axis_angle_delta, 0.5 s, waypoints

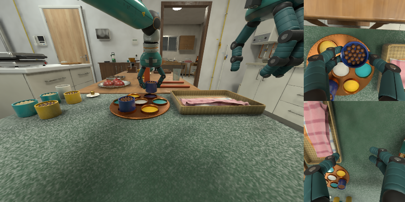R 424 -217 168, 0 0 -100, -100 -1 0, 71, tips 0 -45 145, 12 44 146, -12 44 147. L 674 2 70, 23 -1 -97, -1 -100 0, 51, tips 0 35 145, 12 -33 147, -12 -32 147. Base. Head 0 22. Camera 190 0 182, 93 0 -38, 0 -100 0

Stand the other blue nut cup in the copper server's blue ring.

right position: 0.0 0.1 0.0; rotation: -0.16 -0.98 0.11 0.3; gripper: 7.2; thumb: 0.0 0.0 0.0; index: 0.0 0.0 0.0; middle: 0.0 0.0 0.0
left position: -0.2 0.0 -0.3; rotation: -0.23 -0.37 0.90 0.8; gripper: 3.5; thumb: 0.0 -1.0 -0.2; index: 0.0 0.9 -0.2; middle: 0.0 0.7 -0.1
base: 0.0 0.0 0.0
head: 0.1 -0.1
